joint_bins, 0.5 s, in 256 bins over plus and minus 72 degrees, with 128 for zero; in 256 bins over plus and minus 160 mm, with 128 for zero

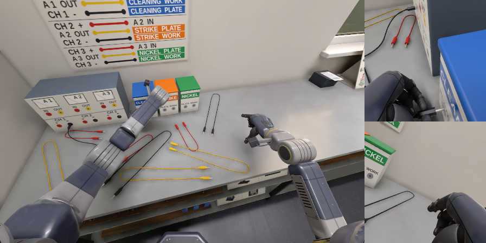R joints 85 36 -80 113 35 -48 12, 535 -277 108, 47 15 -87, 88 0 48, 72, tips 15 -12 123, 16 105 124, 6 44 74, -10 40 66, -21 39 60. L joints 2 62 -43 43 1 -100 143, 673 208 36, 48 2 -88, 35 -92 17, 1, tips 18 -34 106, 19 -56 108, 7 -44 66, -10 -42 59, -22 -41 53. Torso joints 501. Base. Head 0 46. Camera 114 -1 584, 70 0 -72, 0 -100 0

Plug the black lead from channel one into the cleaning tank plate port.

128 128 128 128 128 128 128 189 128 128 128 128 128 128 128 128 128 128 128 128 128 128 128 126 131 129 121 129 130 127 0 129 118 122 130 137 122 128 128 126 128 127 126 128 128 127 128 128 128 128 128 128
